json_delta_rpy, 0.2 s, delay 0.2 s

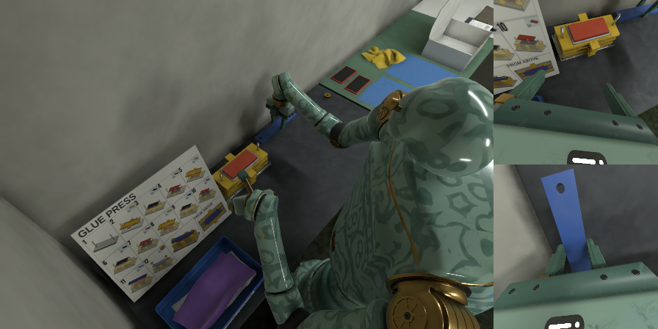R 382 -540 68, 0 -1 -100, -86 52 -1, 40. L 415 -88 182, 28 -56 -78, -89 -46 1, 110. Base. Camera 315 383 992, 13 -59 -80, -98 -21 0

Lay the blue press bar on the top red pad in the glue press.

{"right": {"position": {"x": -0.7, "y": -0.4, "z": 1.3}, "grip": 0.28}}
